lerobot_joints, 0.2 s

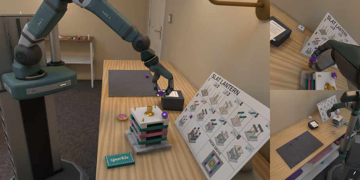R joints -38 31 96 19 0, 533 391 173, -5 -4 -100, 78 62 -6, 19, tips 16 30 124, 21 64 125, 4 62 125. Torso joints 615. Base. Camera 1082 -292 545, -67 63 -39, 67 74 5
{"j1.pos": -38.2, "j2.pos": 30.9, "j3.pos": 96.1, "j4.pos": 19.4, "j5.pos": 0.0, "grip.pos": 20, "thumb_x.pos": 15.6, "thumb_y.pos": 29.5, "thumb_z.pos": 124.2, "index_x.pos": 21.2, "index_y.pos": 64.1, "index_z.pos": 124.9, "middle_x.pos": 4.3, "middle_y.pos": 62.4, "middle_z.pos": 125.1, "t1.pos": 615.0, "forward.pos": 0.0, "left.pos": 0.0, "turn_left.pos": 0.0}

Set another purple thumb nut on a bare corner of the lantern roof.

{"j1.pos": -33.7, "j2.pos": 28.7, "j3.pos": 98.2, "j4.pos": 19.7, "j5.pos": -0.5, "grip.pos": 4, "thumb_x.pos": 16.6, "thumb_y.pos": 43.8, "thumb_z.pos": 120.2, "index_x.pos": 20.5, "index_y.pos": 55.9, "index_z.pos": 122.6, "middle_x.pos": 4.5, "middle_y.pos": 56.7, "middle_z.pos": 123.0, "t1.pos": 615.0, "forward.pos": 0.0, "left.pos": 0.0, "turn_left.pos": 0.0}
